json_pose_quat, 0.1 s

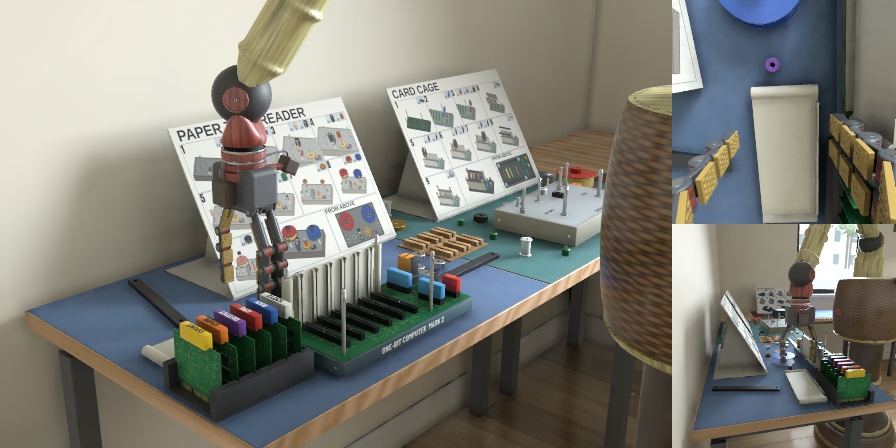R 603 369 78, 1 0 -100, -99 13 -1, 90. Base. Camera -181 1157 538, 59 -75 -32, -79 -62 -1
{"arm": {"position": [0.603, 0.369, 0.078], "rotation": [0.003, -0.658, 0.753, -0.001], "gripper": 0.090}, "base": [0.000, 0.000, 0.000]}

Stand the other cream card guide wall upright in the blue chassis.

{"arm": {"position": [0.602, 0.369, 0.058], "rotation": [0.003, -0.658, 0.753, 0.000]}}
